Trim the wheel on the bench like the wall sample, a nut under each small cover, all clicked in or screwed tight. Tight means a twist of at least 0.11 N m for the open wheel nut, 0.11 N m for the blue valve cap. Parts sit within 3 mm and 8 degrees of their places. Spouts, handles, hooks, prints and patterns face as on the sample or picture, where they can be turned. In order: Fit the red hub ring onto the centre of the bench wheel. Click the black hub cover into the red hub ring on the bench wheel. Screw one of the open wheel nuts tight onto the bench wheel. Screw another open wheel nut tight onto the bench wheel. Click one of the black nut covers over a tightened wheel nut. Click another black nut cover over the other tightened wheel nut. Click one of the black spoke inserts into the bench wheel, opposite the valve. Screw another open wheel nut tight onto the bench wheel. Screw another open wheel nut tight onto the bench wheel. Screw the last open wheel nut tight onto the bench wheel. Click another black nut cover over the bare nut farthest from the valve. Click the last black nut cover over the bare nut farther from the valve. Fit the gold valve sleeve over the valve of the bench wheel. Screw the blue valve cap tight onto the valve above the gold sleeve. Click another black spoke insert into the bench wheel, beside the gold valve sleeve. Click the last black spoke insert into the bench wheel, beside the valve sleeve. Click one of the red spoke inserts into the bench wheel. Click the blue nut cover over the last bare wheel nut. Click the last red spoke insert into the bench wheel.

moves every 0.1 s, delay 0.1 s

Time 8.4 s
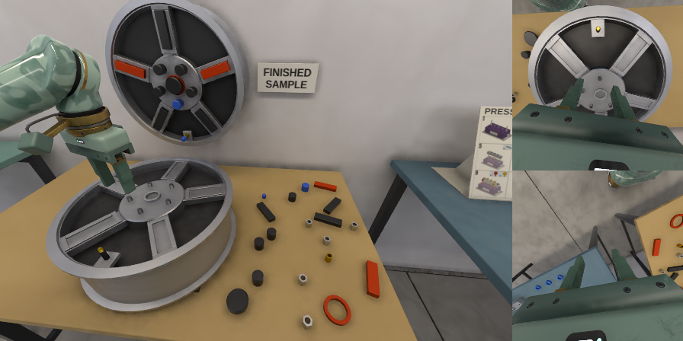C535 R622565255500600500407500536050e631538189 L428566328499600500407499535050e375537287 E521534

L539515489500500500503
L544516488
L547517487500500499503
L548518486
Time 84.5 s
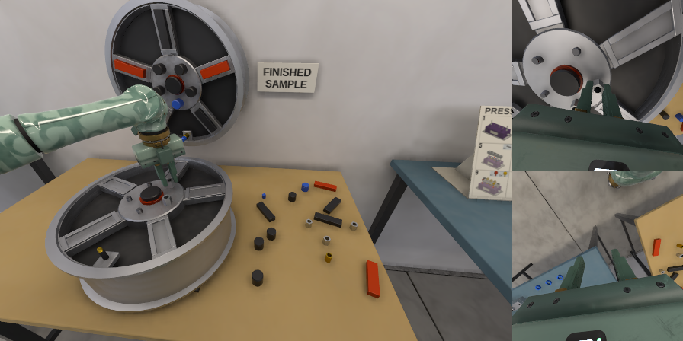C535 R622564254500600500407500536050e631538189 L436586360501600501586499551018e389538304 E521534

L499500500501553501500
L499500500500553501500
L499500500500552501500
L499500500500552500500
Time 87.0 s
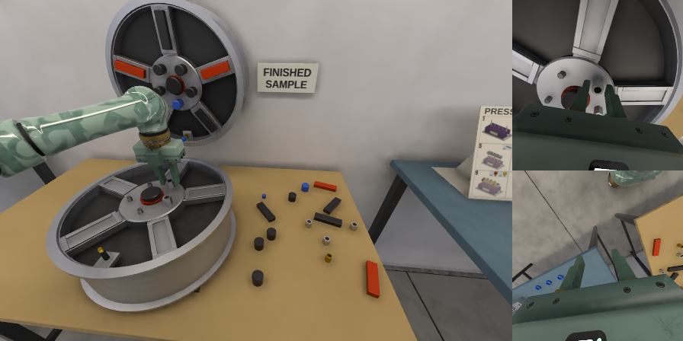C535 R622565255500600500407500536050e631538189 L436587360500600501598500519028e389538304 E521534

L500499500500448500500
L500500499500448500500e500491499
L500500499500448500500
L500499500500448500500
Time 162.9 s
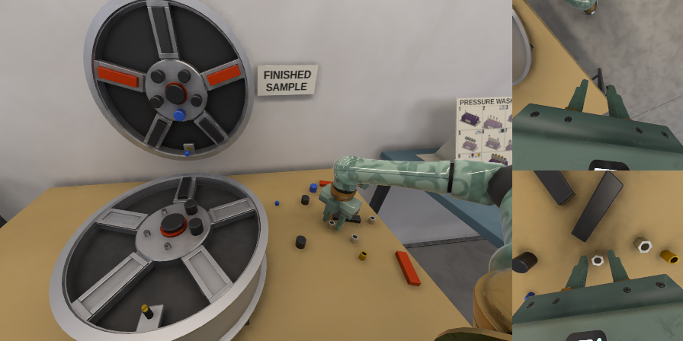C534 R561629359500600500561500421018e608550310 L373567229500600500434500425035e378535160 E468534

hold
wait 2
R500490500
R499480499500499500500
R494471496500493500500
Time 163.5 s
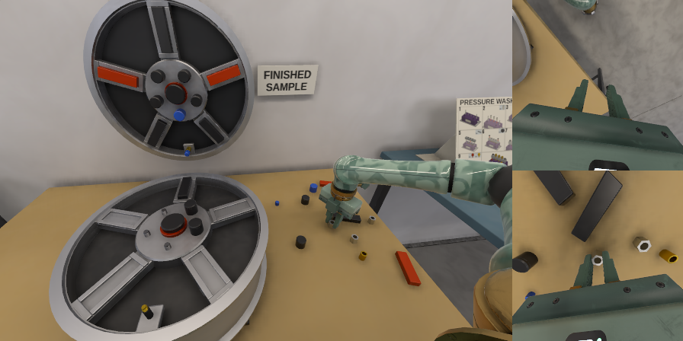C534 R561626359500600500561500421018e609549309 L373567229500600500434500425035e378535160 E468534

R487466494500487500500
R480466491500484500500
R474469488500483500500
R471472487500482500500e491495510
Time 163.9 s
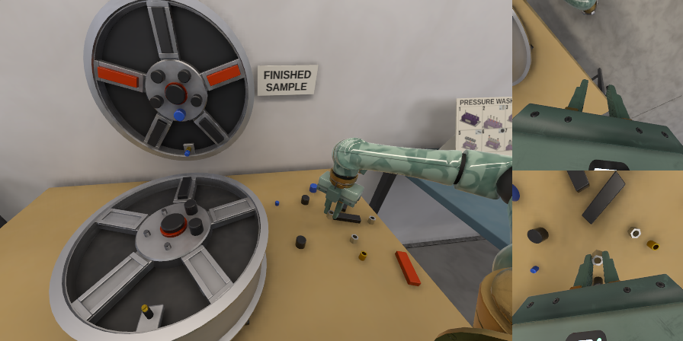C534 R554612356500600500576500435018e608547310 L373567229500600500434500425035e378535160 E468534

R469473486500482500500
R468474486500482500500
R468476485499482499500
R468475486499482500500
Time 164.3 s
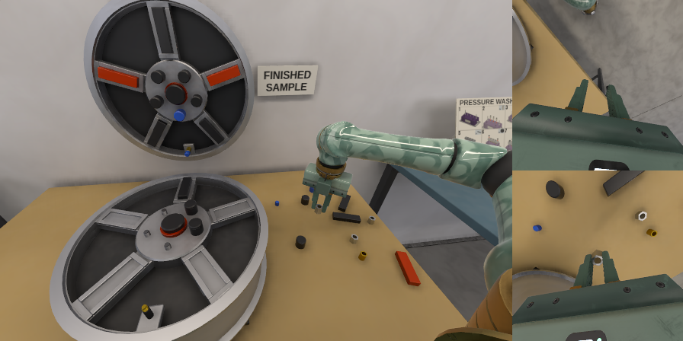C534 R540601350500600501591500458018e602546316 L373567229500600500433500425035e378535160 E468534

R468475486500482500500
R468475485500482500500
R468475485500482500500
R468475486500482500500
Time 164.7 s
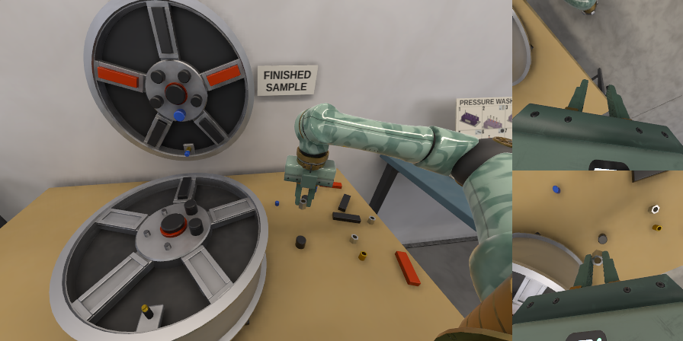C534 R525590343500600500599500485018e593543323 L373567229500600500434500425035e378535160 E468534

R468476485500482500500
R467479484499482500500
R465481484499482500500
R464484484500482501500
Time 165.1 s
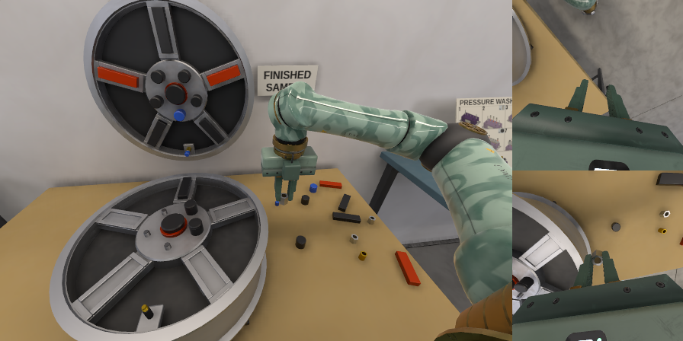C534 R511580337501600500599499513018e579539330 L373567229500600500434500425035e378535160 E468534

R463487484500482501500
R462490483500482500500
R461493483500482500500
R461497482500482501500
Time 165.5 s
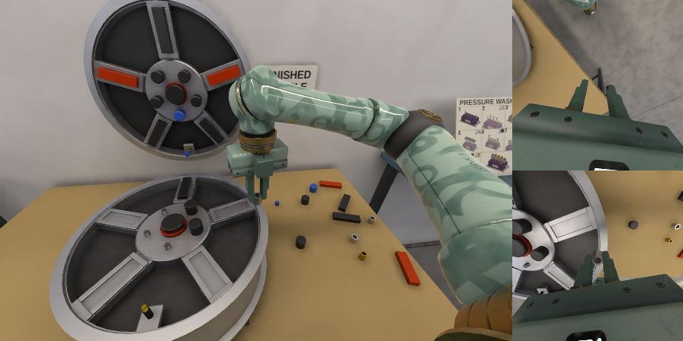C534 R494575329501600500591499541018e562536334 L373567229500600500434500425035e378535160 E468534

R462499482500482501500
R462500483500482500500
R461500483500482500500
R461500482500482501500
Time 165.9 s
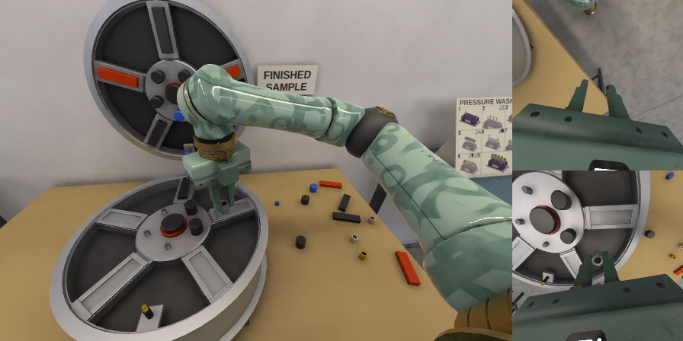C534 R477574322501600500577500564018e543536334 L373567229500600500434500425035e378535160 E468534

R462500482500482501500
R463502483501482501500
R464505485501483501500
R472509488500487501500
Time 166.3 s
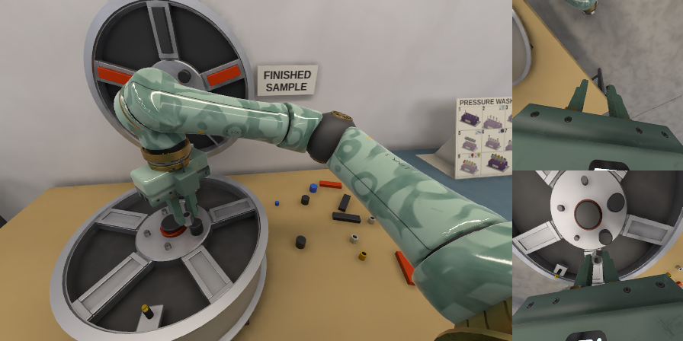C534 R460575314501600500556500583018e525539330 L373567229500600500434500425035e378535160 E468534

R481511491500492501500
R490510496
R497508499500499500500
R500505500
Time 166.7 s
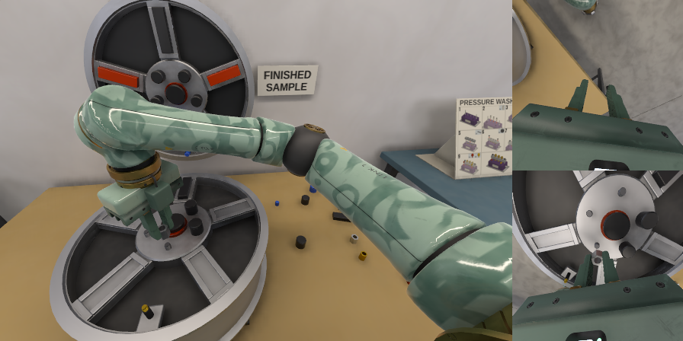C534 R452580311500600500547500588018e520543328 L373567229500600500433500425035e378535160 E468534

hold
hold
R501499500
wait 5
R501499499
hold
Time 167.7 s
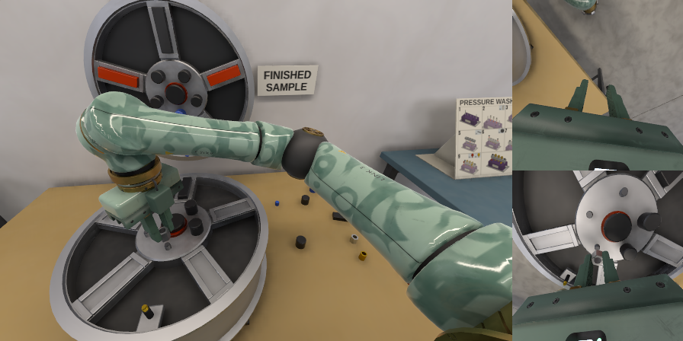C534 R452580311500600500547500588018e520544328 L373567229500600500434500425035e378535160 E468534

hold
hold
R500505500
R499511500
R499511500
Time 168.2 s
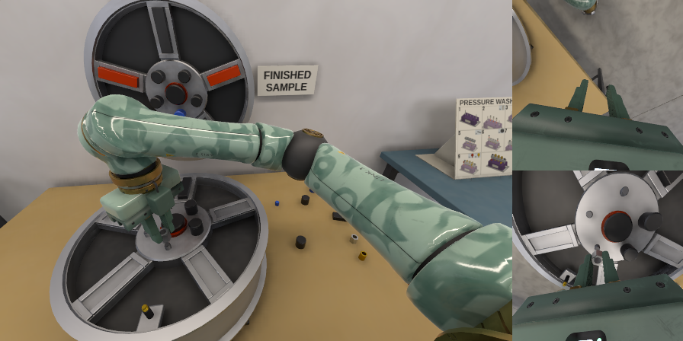C534 R452583311500600500547500589018e520546328 L373567229500600500434500425035e378535160 E468534

R499507500
R500503500
hold
hold
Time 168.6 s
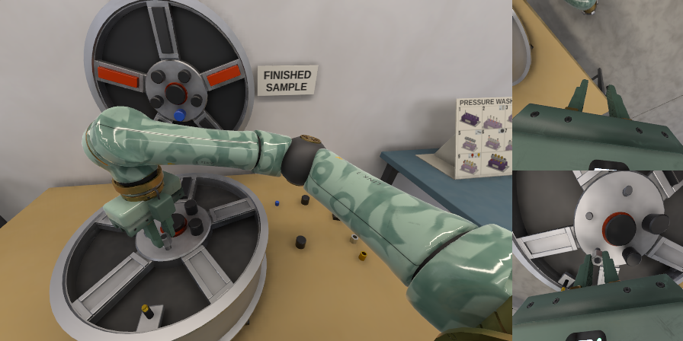C534 R452585311500600500547500588018e520547328 L373567229500600500433500425035e378535160 E468534

R500500500
hold
R500501499
R501503499
R501504500
R500504500
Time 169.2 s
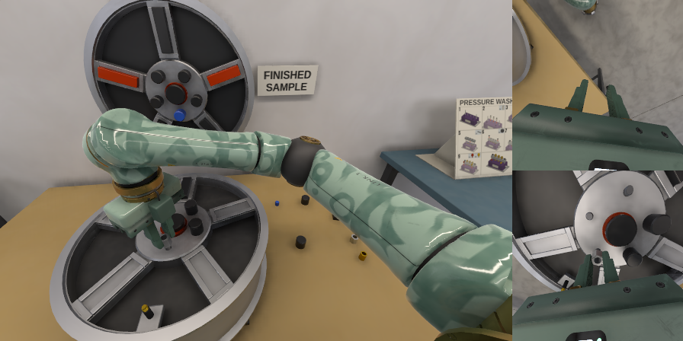C534 R452586311500600500547500589018e520548328 L373567229500600500434500425035e378535160 E468534

R500505500
R500507500
R500508500
R500500501500500500500
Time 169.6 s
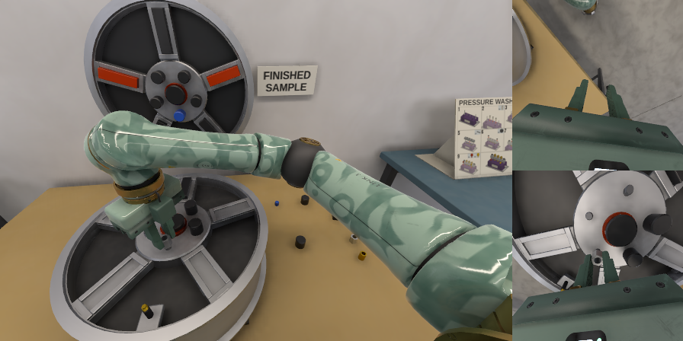C534 R452586311500600501547500589018e520549328 L373567229500600500433500425035e378535160 E468534

R500500500
R500500500499500500500
hold
hold
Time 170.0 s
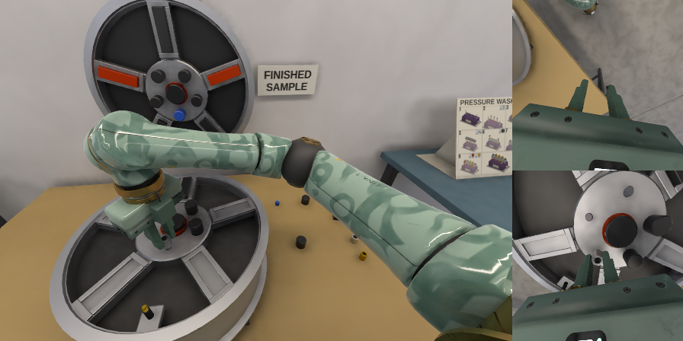C534 R452586311500600500547500588018e520548328 L373567229500600500434500425035e378535160 E468534

hold
hold
R501496499
R501494499
hold
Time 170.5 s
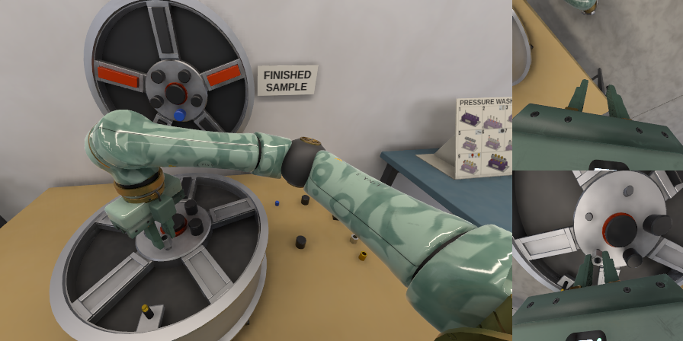C534 R452585311500600500547500589018e520547328 L373567229500600500434500425035e378535160 E468534

R500498500
hold
hold
hold
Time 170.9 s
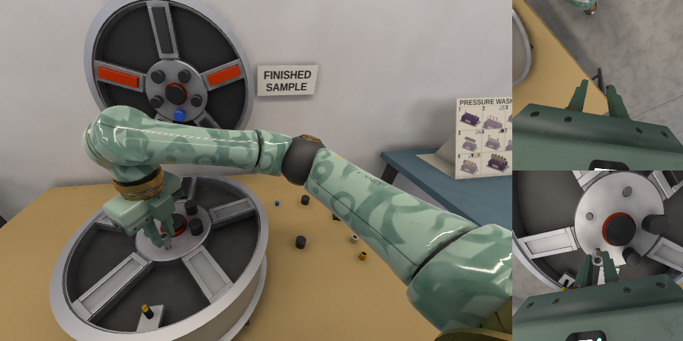C534 R452585311500600500547500589018e520547328 L373567229500600500433500425035e378535160 E468534

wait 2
R500500500500500499500
R500502500
R500503500
R500504500
R501504499
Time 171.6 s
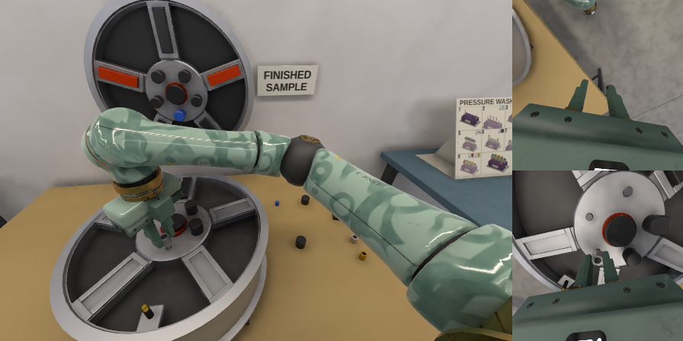C534 R452586311501600500547500589018e519548328 L373567229500600500433500425035e378535160 E468534

R501504499
R500504500
R500504500
hold
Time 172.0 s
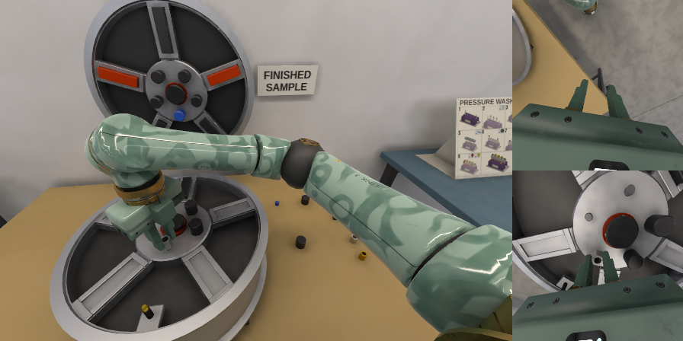C534 R452588311501600500547500589018e520549327 L373567229500600500434500425035e378535160 E468534

R500501499
hold
hold
R500501499500523500500
R500501499500546500500
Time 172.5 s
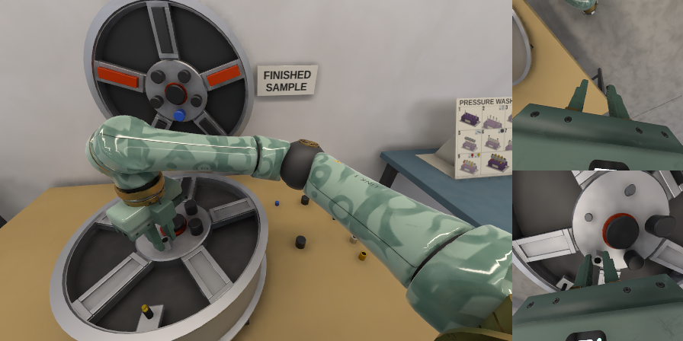C534 R451588311501600500559500581018e520548328 L373567229500600500433500425035e378535160 E468534

R500501499500553500500
R500501499500554500500
R500501499500554500500e504485501
R500501499500554500500
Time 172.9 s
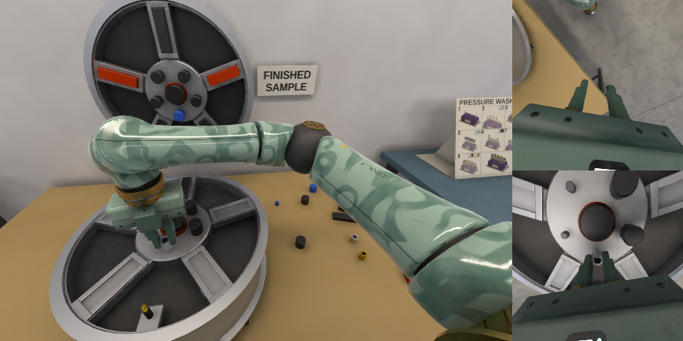C534 R452588311501600499599499512018e521539328 L373567229500600500434500425035e378535160 E468534

R500501499500554500500
R500501499500554500500
R499501499500554500500
R499501499500554500500
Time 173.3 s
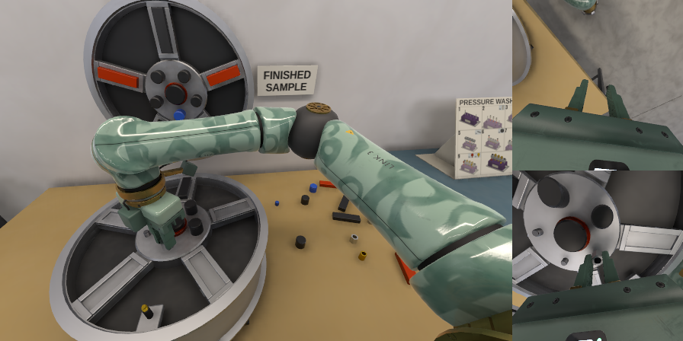C534 R452588311500600499576499435018e522531328 L373567229500600500434500425035e378535160 E468534

R499501499500554500500
R499501499500553500500
R499501500500553500500
R499501500500554500500
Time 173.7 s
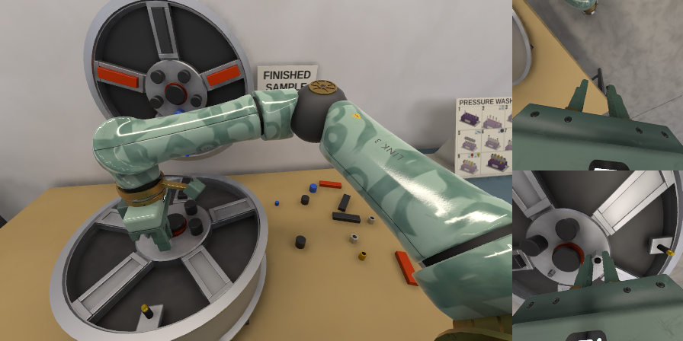C534 R452588311500600499504499400018e522522326 L373567229500600500434500425035e378535160 E468534

R499501500500554500500
R499501500500554500500
R499500500500554500500
R499500500500554500500
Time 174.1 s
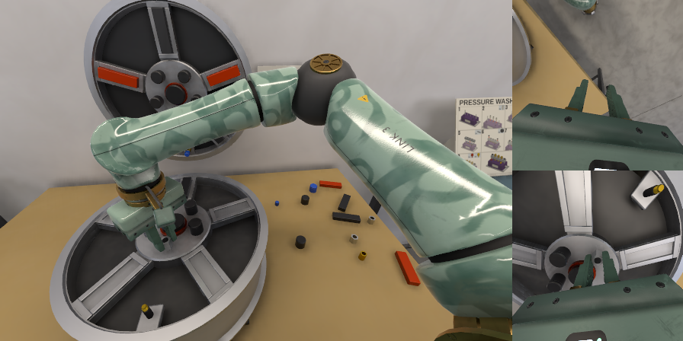C534 R452588311500600499429500430018e521514322 L373567229500600500434500425035e378535160 E468534

R499500500500554500500
R499500501500554500500e494488491
R499500501500553500500e498496497
R499500501500550500510
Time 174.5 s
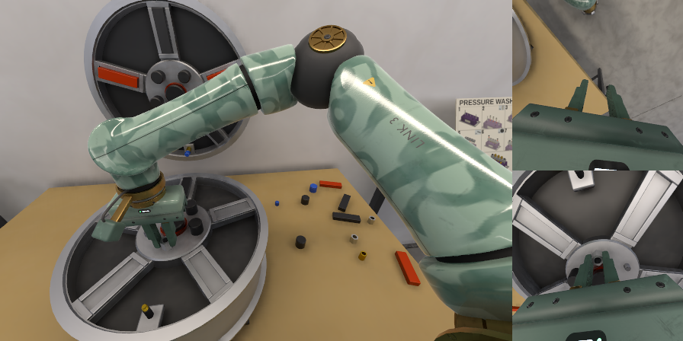C534 R452588311500600499400500505018e519508319 L373567229500600500433500425035e378535160 E468534

R499500501500531500500
hold
R501500500500501500500
hold
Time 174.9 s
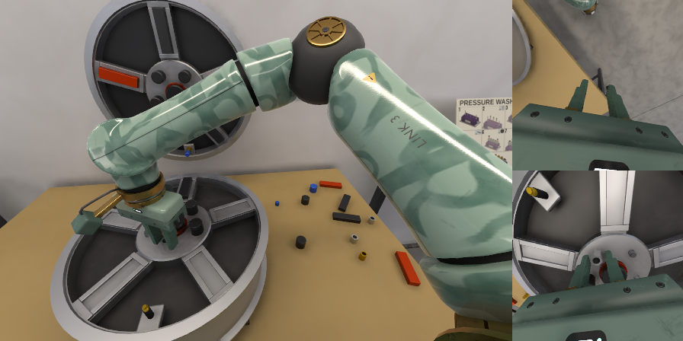C534 R452589311500600499405501532028e519506317 L373567229500600500433500425035e378535160 E468534

R501499499
R500499499
hold
hold
R500500500500478500500
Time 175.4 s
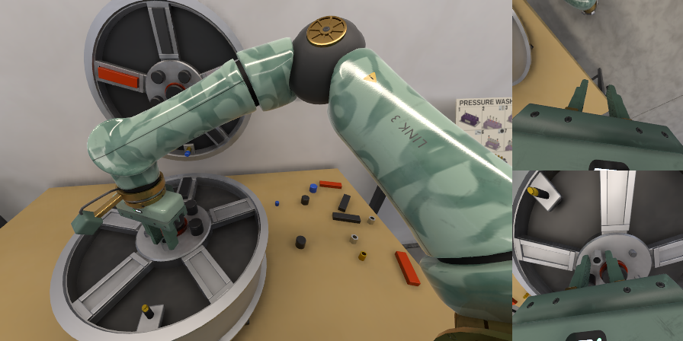C534 R452589311500600499405501532028e519506317 L373567229500600500434500425035e378535160 E468534

R500500500500455500500
R501500500500448500500
R501500499500448500500
R500499499500448500500
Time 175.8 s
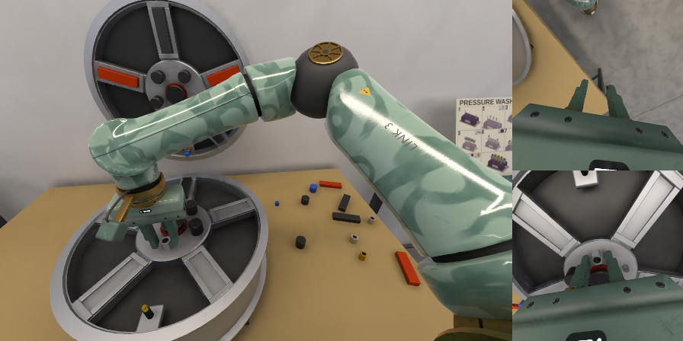C534 R452589311500600499409500460028e521515322 L373567229500600500434500425035e378535160 E468534

R500500500500448500500
R500500500500448500500
R501500499500448500500
R501500499500448500500
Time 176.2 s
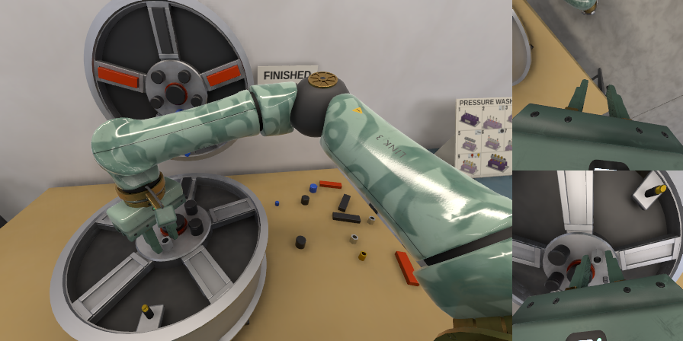C534 R452589311500600499466499406028e522524326 L373567229500600500434500425035e378535160 E468534

R500500500500447500500
R500500500500447500500
R501500499500448500500
R501500499500448500500
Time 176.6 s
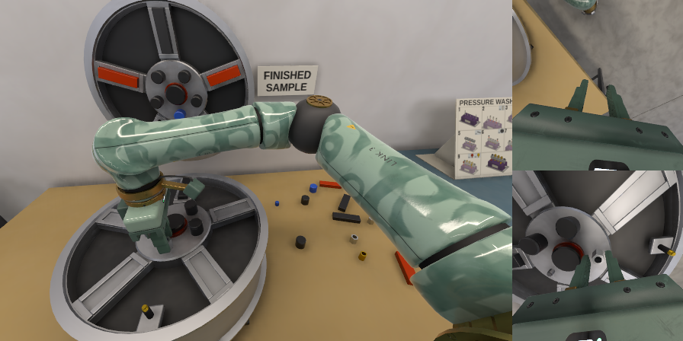C534 R452589311500600499544499410028e522532328 L373567229500600500434500425035e378535160 E468534

R500500500500448500500
R500500500500448500500
R500500499500448500500
R501499499500448501500
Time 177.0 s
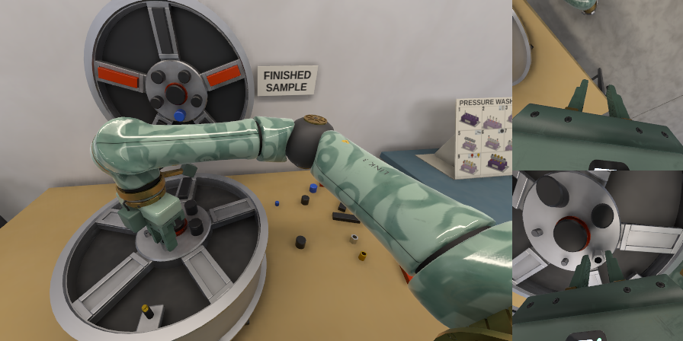C534 R452589311501600499595499470028e521540328 L373567229500600500434500425035e378535160 E468534

R501499499500448501500
R500500500501448500500e496521498
R500500500501447500500
R500500499500447500500
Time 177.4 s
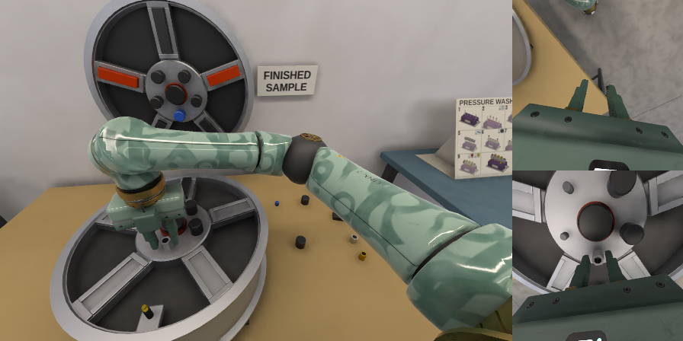C534 R452589311500600499588500548028e520549328 L373567229500600500434500425035e378535160 E468534

R501500499500448500500
R501500500500448500500
R500500500500448500500e498507498
R500500500500448500500e499502499
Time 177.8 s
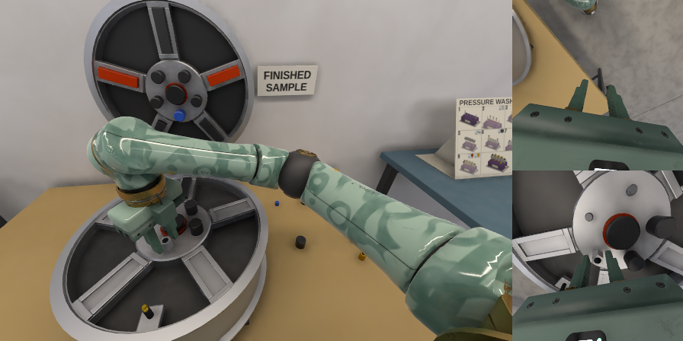C534 R452589311501600499526501596028e519554326 L373567229500600500434500425035e378535160 E468534

R500499499500452500500e499501500
R501499499500470500500
R501500500500489500500
hold
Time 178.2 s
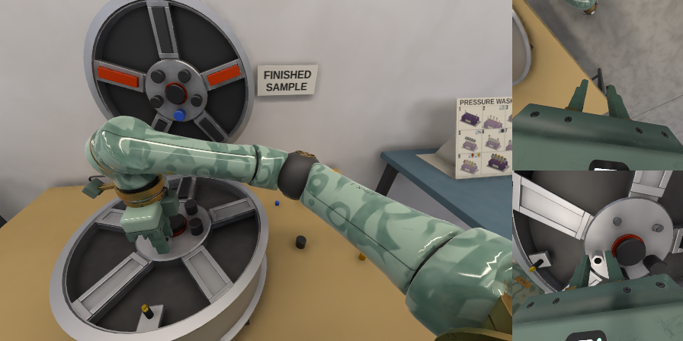C534 R452588311501600499479501598028e519555326 L373567229500600500434500425035e378535160 E468534

R500499500500501500472
R500499500
hold
hold
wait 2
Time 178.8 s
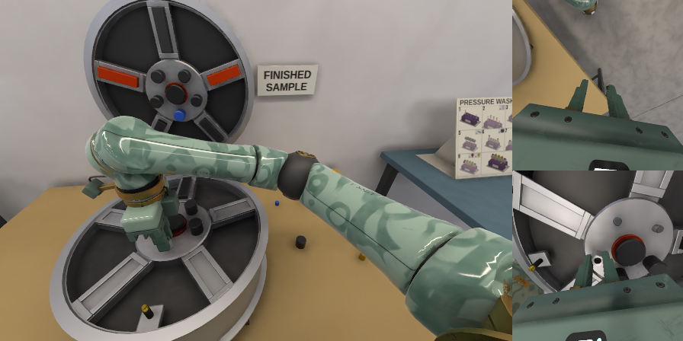C534 R452588311501600499480501598018e518555326 L373567229500600500434500425035e378535160 E468534

R500500500500522500500
R500500500500545500500
R500500500501552500500
R500500500501552500500
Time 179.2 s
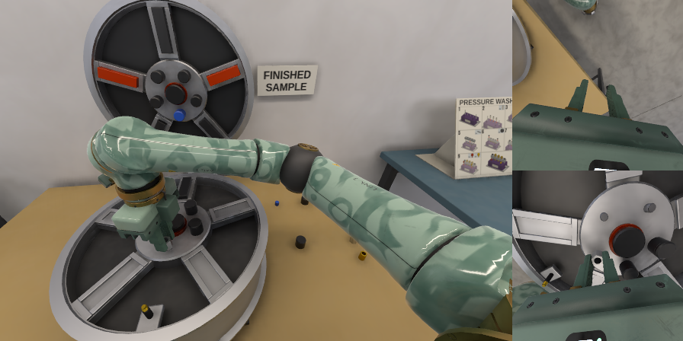C534 R451588311500600499533501594018e520549328 L373567229500600500434500425035e378535160 E468534

R500500500500552500500
R500500499500552500500
R500500499500552500500
R500500499500552500500e502484500
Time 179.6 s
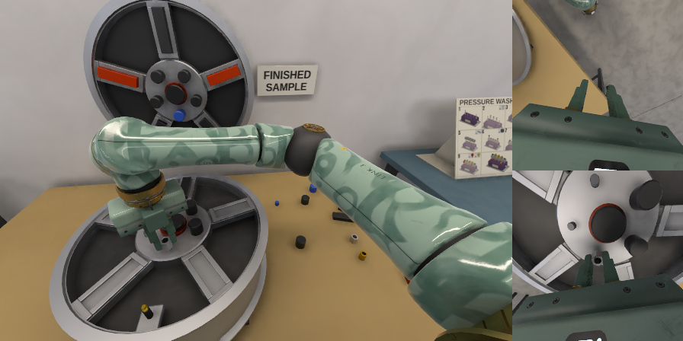C534 R452588311500600499591500542018e521540328 L373567229500600500434500425035e378535160 E468534

R500500499500553500500
R500500499500553500500
R500500499500552500500
R499500499500552500500
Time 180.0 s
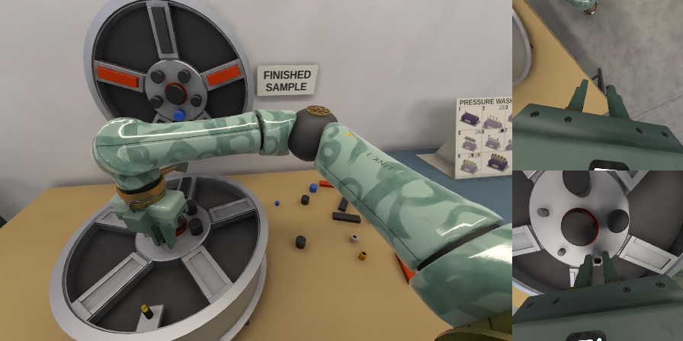C534 R452589311500600500593500463018e522532328 L373567229500600500434500425035e378535160 E468534

R499500499500552500500
R499500499500552500500
R499500499500552500500
R499500500500552500500
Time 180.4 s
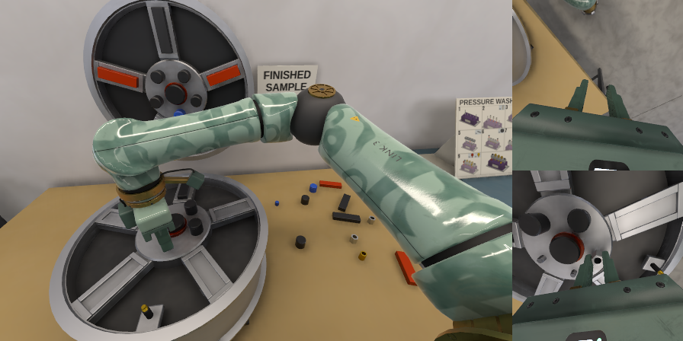C534 R452589311500600500538500408018e522524326 L373567229500600500434500425035e378535160 E468534

R499500500500552500500
R499500500500553500500
R499500500500552500500
R499500500500552500500
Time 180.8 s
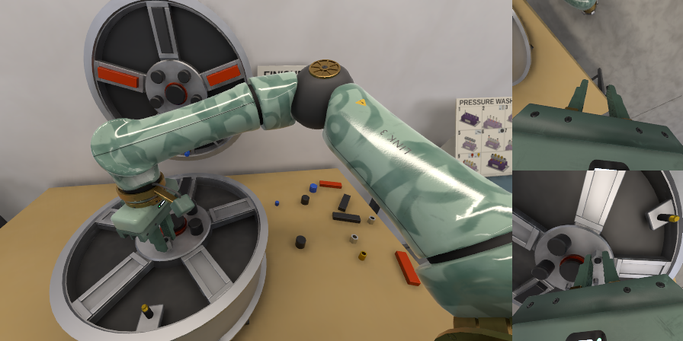C534 R452589311501600500460500408018e521515323 L373567229500600500434500425035e378535160 E468534

R499500500500552501500
R499499500500552501500
R499499501500552500500e495489492
R499499501500553500500e498496497
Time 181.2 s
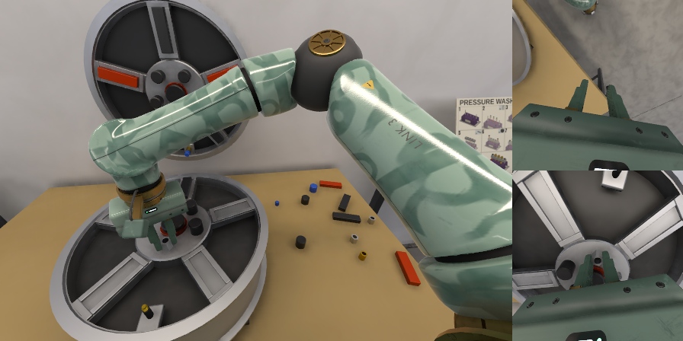C534 R452589311501600499406501466018e519509319 L373567229500600500434500425035e378535160 E468534

R499499501501552500500e500500500
R499499501501548500510
R499499501500530501500
R500499500500510500500
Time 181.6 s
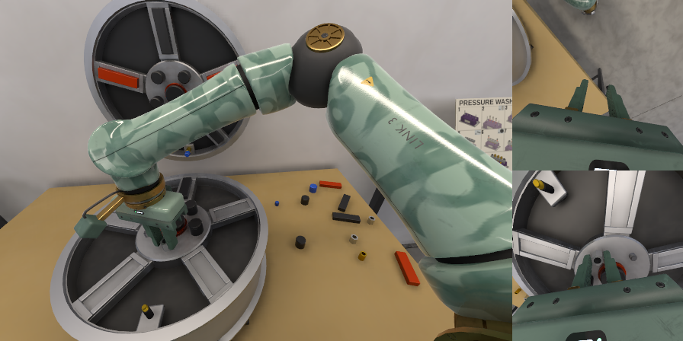C534 R451589311500600499405501531028e519507317 L373567229500600500433500425035e378535160 E468534

hold
hold
R500500500
hold
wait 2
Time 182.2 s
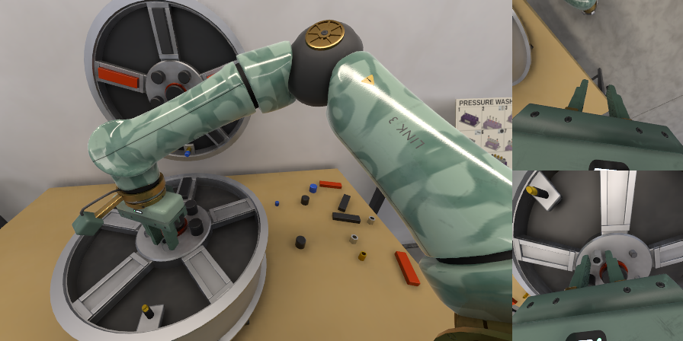C534 R451589311501600499405501531028e518507317 L373567229500600500433500425035e378535160 E468534

R500499499500478500500
R500499499500456500500
R501500500500448500500
R501500500500448500500
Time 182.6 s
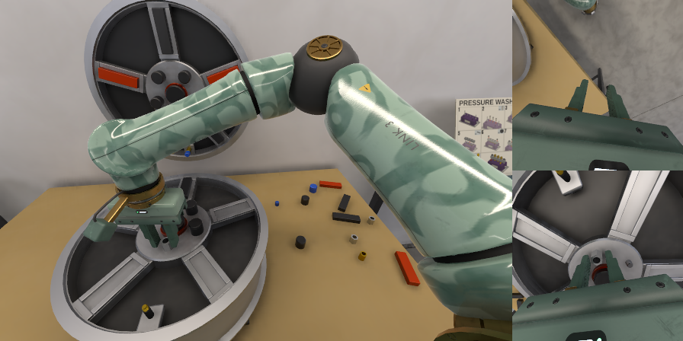C534 R451589311501600499402501479028e520513321 L373567229500600500433500425035e378535160 E468534

R501500500500448500500
R500500499500447500500
R500500499500447500500
R501500499500448500500
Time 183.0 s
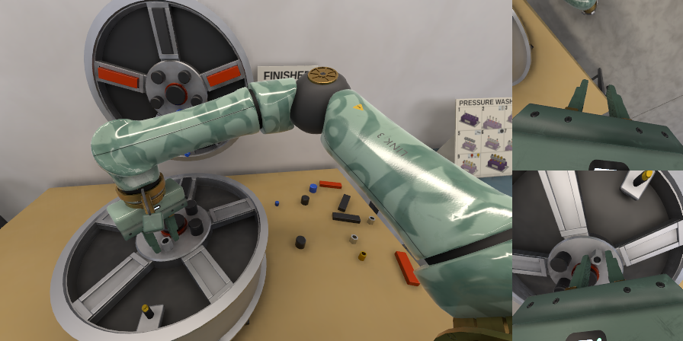C534 R451589311500600499448500415028e521522325 L373567229500600500434500425035e378535160 E468534

R501500500500448500500
R500500500500448500500
R500500500500448500500
R501500499500448500500
